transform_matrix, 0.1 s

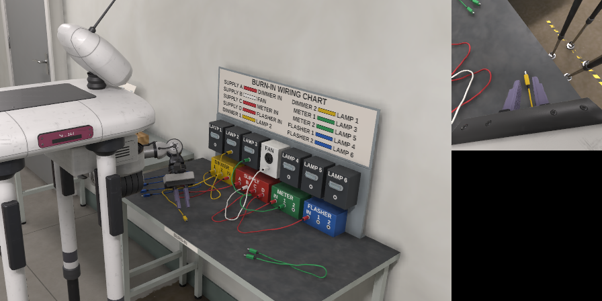R 548 104 53, -19 -55 -81, -94 33 0, 24. Camera -460 -1277 922, 62 70 -35, 76 -65 4
matrix: -0.271 -0.943 -0.193 0.548 -0.764 0.332 -0.553 0.104 0.585 -0.002 -0.811 0.053; gripper: 0.024

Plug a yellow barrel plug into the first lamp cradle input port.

matrix: -0.267 -0.943 -0.196 0.548 -0.767 0.331 -0.549 0.102 0.583 0.004 -0.812 0.048
